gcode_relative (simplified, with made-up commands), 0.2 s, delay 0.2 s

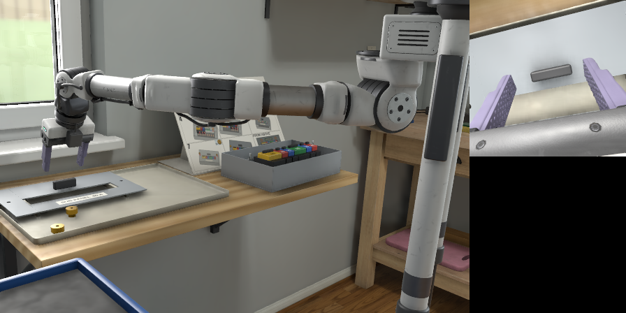R 955 198 85, 37 -14 -92, -35 -94 0, 76. Base. Camera 58 1036 407, 44 -87 -24, -89 -46 4

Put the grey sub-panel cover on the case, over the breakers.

G91 G1 X-0.6 Y0.0 Z-5.6
